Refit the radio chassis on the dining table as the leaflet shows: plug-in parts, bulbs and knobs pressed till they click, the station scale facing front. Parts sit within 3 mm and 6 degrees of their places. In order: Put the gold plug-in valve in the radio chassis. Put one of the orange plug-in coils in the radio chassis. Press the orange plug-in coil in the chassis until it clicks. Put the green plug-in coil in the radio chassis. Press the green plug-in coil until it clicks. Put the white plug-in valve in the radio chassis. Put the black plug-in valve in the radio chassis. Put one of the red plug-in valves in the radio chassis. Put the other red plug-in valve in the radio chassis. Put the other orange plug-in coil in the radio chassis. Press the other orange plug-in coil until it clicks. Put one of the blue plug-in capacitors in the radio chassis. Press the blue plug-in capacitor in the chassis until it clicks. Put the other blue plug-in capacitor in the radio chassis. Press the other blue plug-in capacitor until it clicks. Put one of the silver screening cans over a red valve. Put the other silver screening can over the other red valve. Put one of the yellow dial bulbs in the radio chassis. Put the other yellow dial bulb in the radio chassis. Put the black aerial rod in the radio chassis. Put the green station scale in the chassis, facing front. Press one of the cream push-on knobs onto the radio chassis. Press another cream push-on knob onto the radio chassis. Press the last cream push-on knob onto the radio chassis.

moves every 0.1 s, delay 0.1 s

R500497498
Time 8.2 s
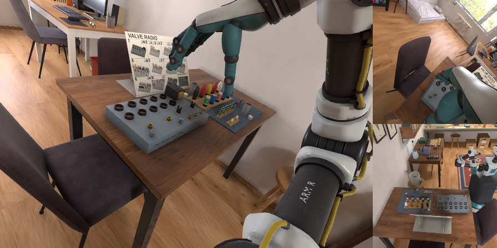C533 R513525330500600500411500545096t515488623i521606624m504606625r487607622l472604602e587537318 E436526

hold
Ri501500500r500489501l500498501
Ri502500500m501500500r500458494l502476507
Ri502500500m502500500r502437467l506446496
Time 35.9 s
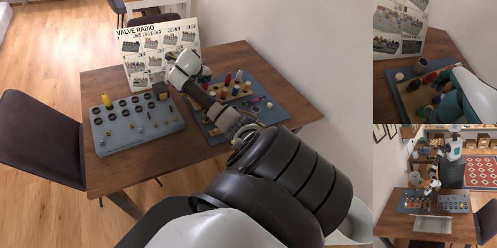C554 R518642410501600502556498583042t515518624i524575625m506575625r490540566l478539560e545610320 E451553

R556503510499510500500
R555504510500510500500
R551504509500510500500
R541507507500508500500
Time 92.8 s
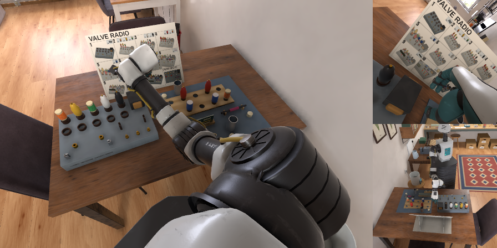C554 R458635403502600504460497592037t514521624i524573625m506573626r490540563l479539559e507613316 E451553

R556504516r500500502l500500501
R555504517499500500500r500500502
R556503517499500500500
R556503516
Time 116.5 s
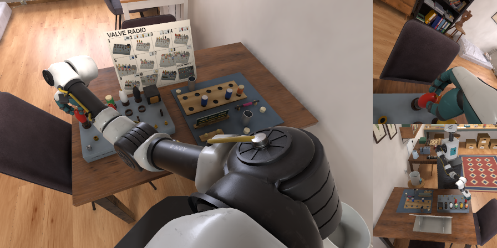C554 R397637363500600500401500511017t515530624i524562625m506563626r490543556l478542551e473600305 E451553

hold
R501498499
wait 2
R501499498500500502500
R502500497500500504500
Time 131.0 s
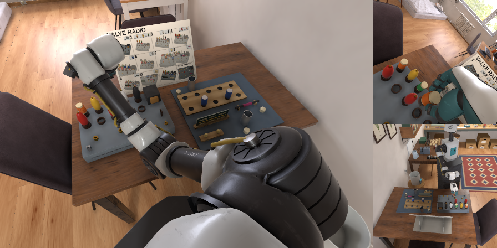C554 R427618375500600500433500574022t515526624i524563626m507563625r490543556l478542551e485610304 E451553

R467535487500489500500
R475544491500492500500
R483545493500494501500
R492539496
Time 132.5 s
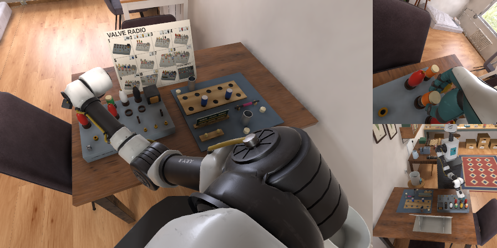C554 R411642369499600500420499560022t515526624i524563626m507563625r490543556l478542551e482612297 E451553

R499499500499500497500
R498500501498500495500
R498500501
R499501500
R500502499
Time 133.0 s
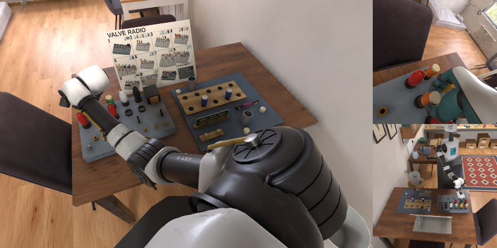C554 R410643370503600498420504560022t515526624i524563626m507563625r490543556l478542551e480609299 E451553

R501503498
R501505498
R500505499
R500503499
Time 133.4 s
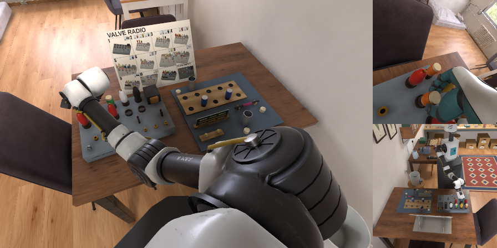C554 R410645370504600498420504560022t515526624i524563626m507563625r490543556l478542551e480610299 E451553

hold
hold
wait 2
R500499499t501510498i499494499m500496499
Rt500501500i500499500m500499500
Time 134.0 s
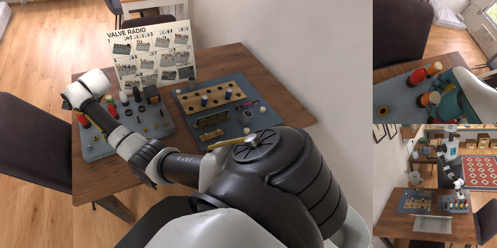C554 R410646370504600498420504560022t515526624i524563626m507563625r490543556l478542551e480610299 E451553

R500498499t500498500i500502500m500502500
R500494499t500496500i500504500m500504500
R500488498t500495499i500509499m500508499r500499502l500499501
R500482498t500496500i500507500r501497503l500500503
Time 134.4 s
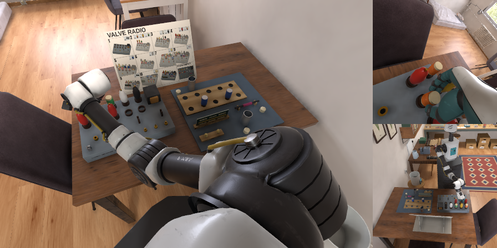C554 R410646370504600498420504560028t515523624i524566626m507566625r490543556l478542551e480610299 E451553

R500481498t501500500i500504500m500504500r500498506l500499504
R500483499t500502500r500499504
R500489499t500502500l501498505
Ri500499500r500500502l501498503
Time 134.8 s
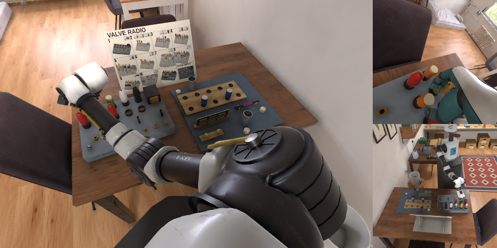C554 R410640370504600498420504560037t515520624i524573626m507572625r490540561l478541555e479609299 E451553

Rr500500502l501499503
Rr500500502
Rr500500502
R500499498t500505500i500494500m499495500r500500503l500500501
R500499497r500500502
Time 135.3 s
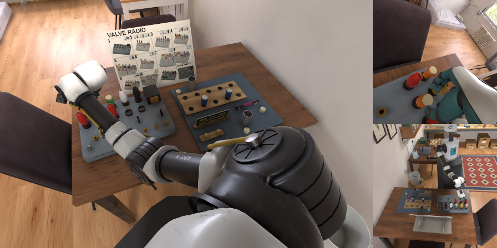C554 R410638370504600498420504560035t515522624i524571626m507572625r490540565l479539559e479609299 E451553

R500500496i500493500m500495500
Rt500504500i500493500m500495500
R501500498t500504500i500493500m500495500
Rt500504500i500493499m500495500
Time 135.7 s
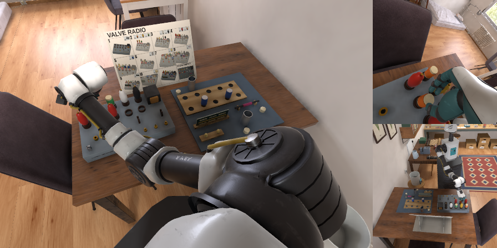C554 R410639369504600498420504560023t515527624i524563626m506566625r490540566l478539560e479609299 E451553

R500500499t500504500i500493499m500495500
Rt500504500i500494500m500495500
R500500498t500504500i500496500m500495500
Rt500504500i500496500m500495500
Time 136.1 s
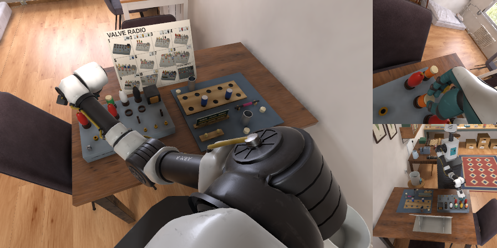C554 R410640369504600498420504560010t515532624i524555625m506560625r490540566l478539560e479609299 E451553

R501501498t500505500m500495500
R500504499t499505500m500495500
R501511498t499505500m500496500
R503521497t500505500m500497500
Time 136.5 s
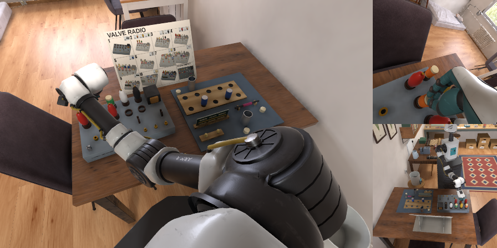C554 R410640369503600499420503560000t515538624i524550625m506552625r490540566l478539560e479609299 E451553

R504526496t500503500m500499500
R504527496t501510497i499496499m500496498r500500499l501500499
Rt502518493i497491497m499492496r500500497l501500497
Rt502523490i496488495m499489494
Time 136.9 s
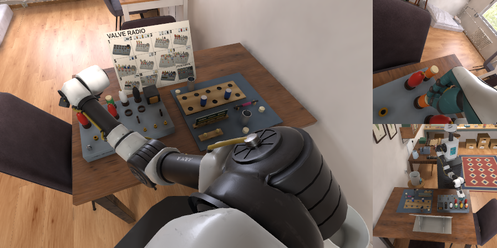C554 R409641371501600500420501560000t515540625i524551626m506549625r490540565l479539559e478610300 E451553

Rm499491495r500500497l501500497
R502523498r500500497l501500497
R501508499
R498501502500500500500r500500497l500500498
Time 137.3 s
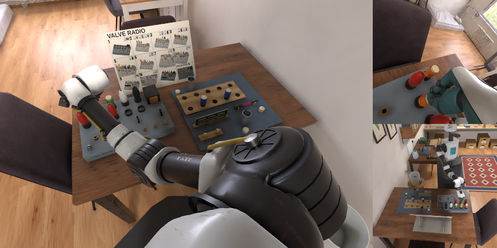C554 R409641371502600499420502560000t515542624i522549625m505547623r490540561l479539555e478610301 E451553

Rl500500498
Rr500501497l500501498
Rl500501498
hold
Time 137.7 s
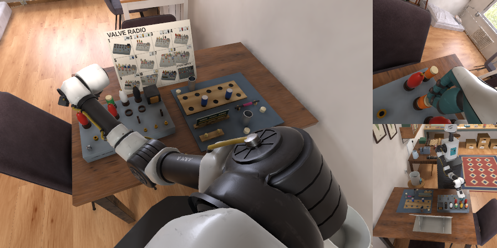C554 R410641370502600499420502560000t515543624i522549625m505547624r490540558l479540553e480610299 E451553

R503497498500501500500t503518492i499493496m500496497
R508487500500503500500t501502497i501505500m501508500r500500502l500500502
R518479504500507500500t500483501i503519501m501522502r500500506l500499505
R530478508501512500500t500474502i501523501m501525502r500499505l500499504
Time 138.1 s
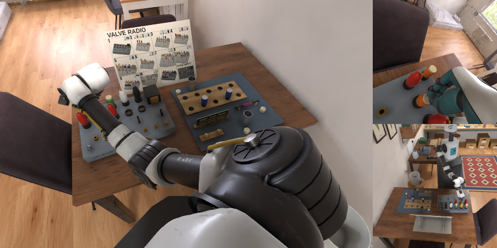C554 R412638370501600499422502562000t516543622i524553625m506552623r490540559l479540553e480610298 E451553

R541483511500516499500i500520500m500520501
R546487512500518499500t500488500r500500502l500500502
R548490514500518500500r500500502
R548497513500518500500r500500502
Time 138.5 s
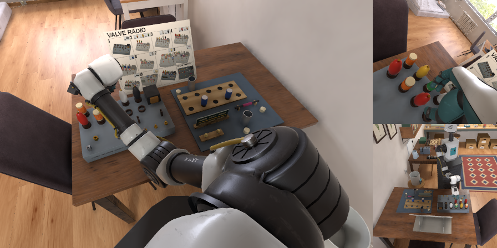C554 R428632375501600499437501578041t515519624i524575625m506576625r490540564l478539557e487614300 E451553

R549501514500519500500r500500502l500500502
R548503513500519499500
R543503512501517499500
R535502509501514500500
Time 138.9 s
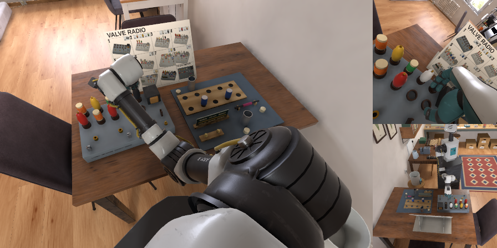C554 R447633381501600499459501591043t515518624i524576625m506576625r490540566l478539559e499619303 E451553

R524501506500510500500l501500500
R512499502
hold
hold
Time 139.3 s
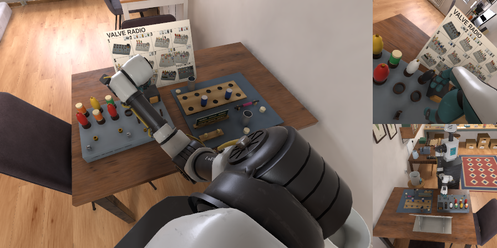C554 R455634383501600499470501595043t515518624i524576625m506576625r491540566l479539560e507621304 E451553

hold
hold
R516502504500505500500
R533505509501511500500
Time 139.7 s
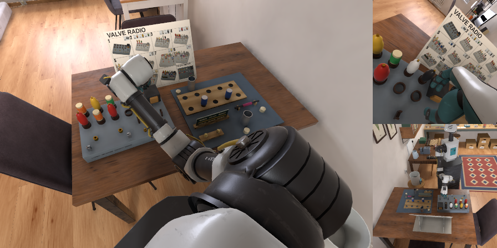C554 R456634383501600499470501595043t515518624i524576625m506576625r491540566l479539559e507621305 E451553

R549508513501515500500
R553507514501517500500
R556508514500518500500
R555508514500518500500
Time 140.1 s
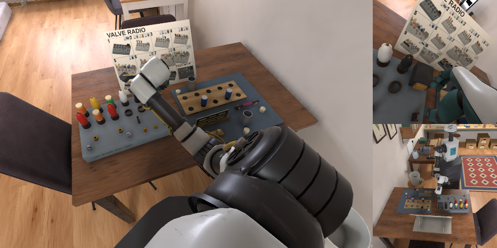C554 R475637389501600500491500600043t515518624i524576625m506576625r491540566l479539559e522621308 E451553

R556509514500518500500
R556509515500518500500
R555508515501517500500
R556508515501518499500
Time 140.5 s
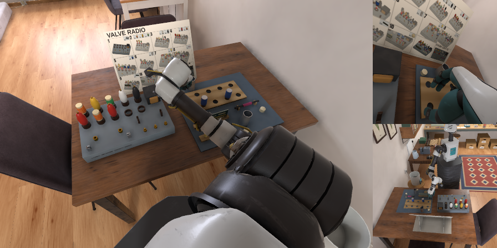C554 R497642395500600499516501599043t515518624i524576625m506576625r491540566l479539559e543617312 E451553

R555508514500518499500
R553509514500517500500
R543510512501514500500
R532511508501510500500
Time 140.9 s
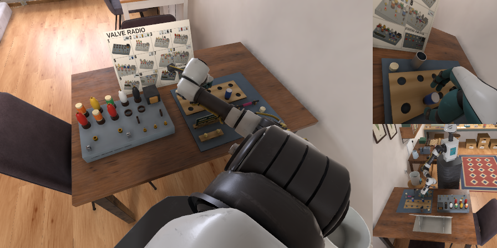C554 R516645401500600500536500593043t515518624i524576625m506576625r491540566l479539559e560607316 E451553

R517507504500506500500
hold
hold
hold
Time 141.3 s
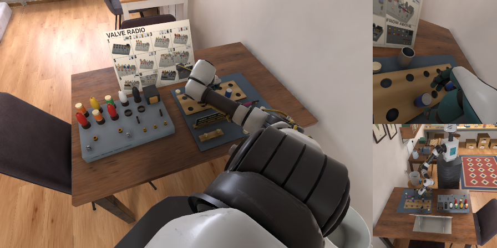C554 R525649403500600500545500589043t515518624i524576625m506576625r491540566l479539559e564603317 E451553

hold
R499508499
R499517499
R498521499
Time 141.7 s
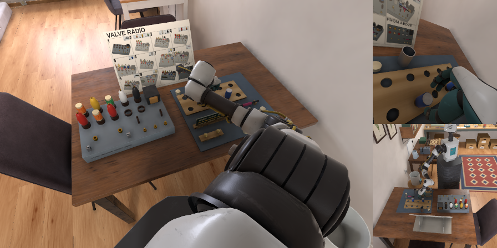C554 R524651403500600500545500589043t515518624i524576625m506576625r491540566l479539559e564604316 E451553

R498517500
R499510500
hold
hold
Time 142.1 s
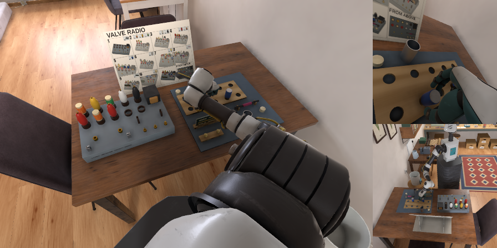C554 R524657403500600500545500589043t515518624i524576625m506576625r491540566l479539559e560609314 E451553

hold
Rt500505500i500495500m500495500
R499498499
Ri500495500m500495500
Rt500504500i500495500m500495500
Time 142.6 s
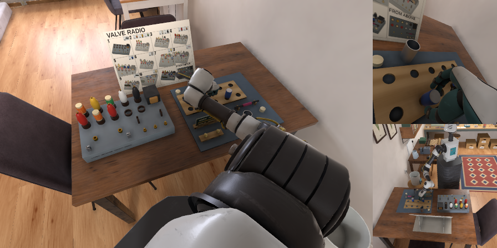C554 R524657403500600500545500589036t515521624i524572625m506572625r491540566l479539559e560609314 E451553

Ri500495500m500496500
Rt500503500i500495500m500495500
Rt500504500i500495500m500495500
Rt500499500i500497500m501500500
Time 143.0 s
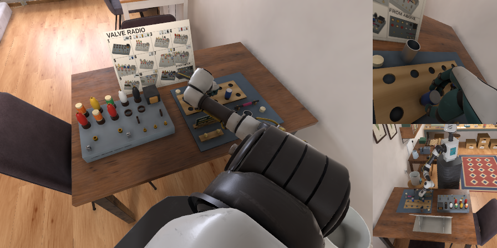C554 R524657403500600500545500589027t515524624i524567626m506567625r491540566l479539559e560609314 E451553

Rt500507499i499497499m500498499r500500499
Rt501514497i499495498m500495498r500500497l500500498
Rt501517496i499494498m499493498
Rt501515496i499493498r500500497l501500497
